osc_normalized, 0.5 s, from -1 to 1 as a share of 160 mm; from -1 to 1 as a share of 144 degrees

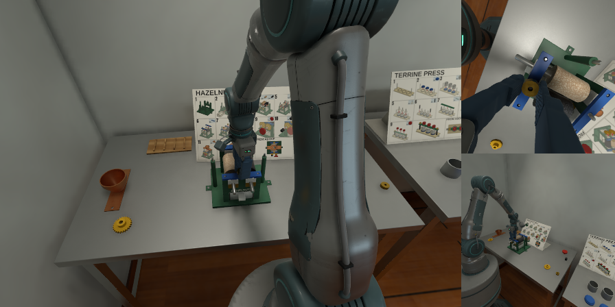R 459 77 156, 0 1 -100, 98 22 0, 27. Base. Camera -80 147 713, 74 -6 -67, -9 -100 -2

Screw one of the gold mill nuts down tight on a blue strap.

[-0.033, -0.079, -0.002, 0.000, 0.002, -0.426, 1.00, 0.000, 0.000, 0.000]
